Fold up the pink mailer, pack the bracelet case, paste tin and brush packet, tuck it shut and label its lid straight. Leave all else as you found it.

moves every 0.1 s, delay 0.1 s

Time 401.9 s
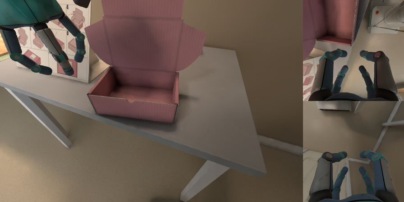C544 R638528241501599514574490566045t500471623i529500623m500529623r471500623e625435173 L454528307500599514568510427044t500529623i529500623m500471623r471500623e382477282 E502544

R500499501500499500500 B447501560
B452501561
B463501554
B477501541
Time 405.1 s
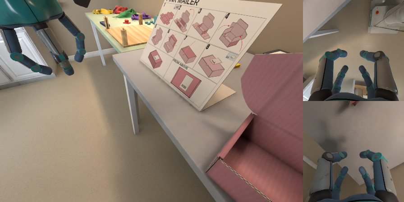C544 R637528242501599514573490567045t500471623i529500623m500529623r471500623e624435176 L454528307500599514568510428044t500529623i529500623m500471623r471500623e383477287 E502543

E424475
E392465
E369458
E357454
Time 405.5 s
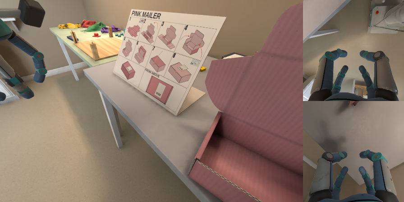C538 R626530286496599514547490587045t500471623i529500623m500529623r471500623e635437218 L432530287496599513588510454044t500529623i529500623m500471623r471500623e371479245 E483537

E359454
E374459
E400467
E435479
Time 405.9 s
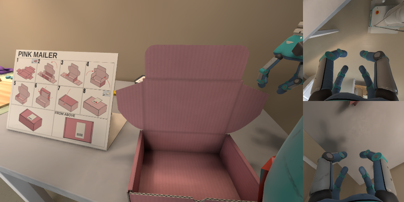C527 R574534346489599509491490599045t500471623i529500623m500529623r471500623e618441295 L411535239489599509599510510044t500529623i529500623m500471623r471500623e383483171 E450526

hold
hold
hold
hold
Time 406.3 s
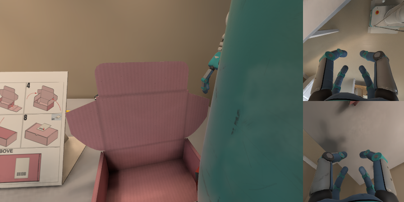C524 R553535356488599507475490596045t500471623i529500623m500529623r471500623e606443313 L410536225488599507596510526044t500529623i529500623m500471623r471500623e394484152 E440523

hold
hold
R495501515500500499500t500498500i502500500m500502500r498500500
R490503531499500498500t500490500i511500500m500511500r489500500
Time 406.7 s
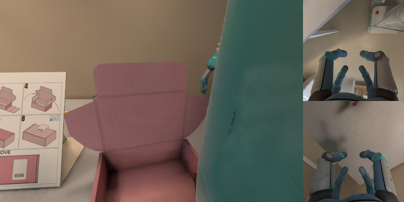C524 R553535357488599507475490596045t500471623i529500623m500529623r471500623e605443316 L410536225488599507596510526044t500529623i529500623m500471623r471500623e394484152 E440523

R485504545498500498500t500482500i519500500m500519500r481500500
R482505552498500497500t500481500i520500500m500520500r481500500
R481505555499500497500r486500500
R481506556499500497500
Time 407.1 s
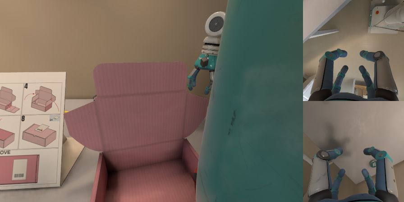C524 R546538377492600505474493596080t500453623i546500623m500546624r454500623e594447335 L410536225488599507596510526044t500529623i529500623m500471623r471500623e394484152 E440523

R481506557498500497500
R481506557498500497500
R482506555499500497500
R483507552500500497500
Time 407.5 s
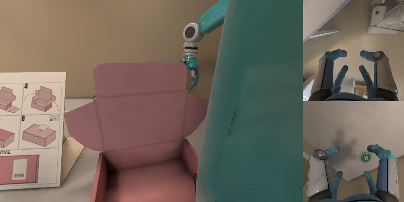C524 R538541401496600501474498596088t500449623i550500623m500551623r449500623e576454351 L410536225488599507596510526044t500529623i529500623m500471623r471500623e394484152 E440523

R485512548500500497500
R487518543499500498500e449528522
R492526527
R497528512
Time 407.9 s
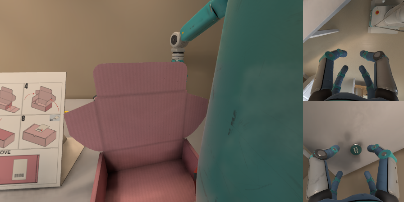C524 R531547420499600499473501596088t500449623i551500623m500551623r449500623e556466360 L410536224488599507596510527044t500529623i529500623m500471623r471500623e394484152 E440523

R502518503
R502505501
hold
hold
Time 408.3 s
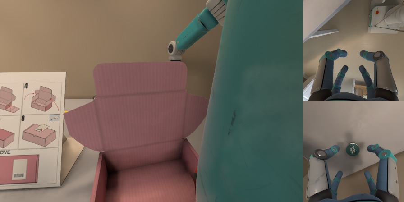C524 R531554422500600500473500596088t500449623i551500623m500551623r449500623e554469361 L410536225488599507596510527044t500529623i529500623m500471623r471500623e394484152 E440523

R502507500
R503517501
R503526502
R503531502e495531500
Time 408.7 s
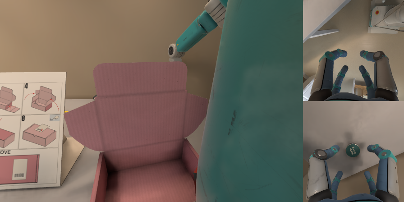C524 R532559422500600500473500596088t500449623i551500623m500551623r449500623e552474362 L410536225488599507596510527044t500529623i529500623m500471623r471500623e394484152 E440523

R502533501e499537499
R502532501e500541496
R501526500e500537495
R501520500e501534493
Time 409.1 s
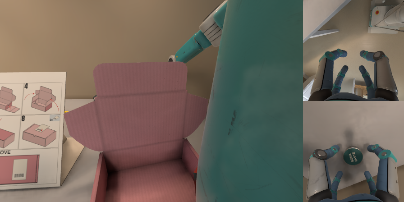C524 R532574423500600500473500596088t500449623i551500623m500551623r449500623e551490360 L410536225488599507596510526044t500529623i529500623m500471623r471500623e394484152 E440523

R501511500e501522495
hold
hold
R499498500t500503500i498500500m500499500r501500500
